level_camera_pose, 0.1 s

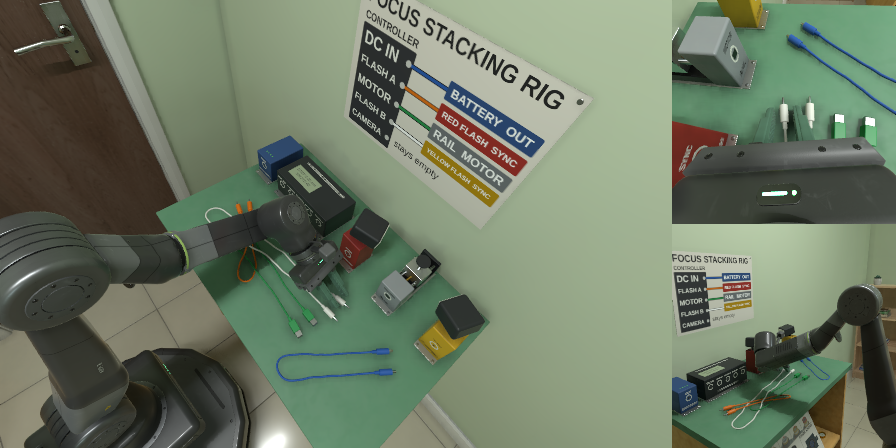R 77 684 272, 56 70 -44, -62 -1 -79, 25. Base. Camera 701, 9 82 56, 99 -10 0
R519671318556570456438499421025 B500500500

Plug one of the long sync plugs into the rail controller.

R519671318556570456438500421000
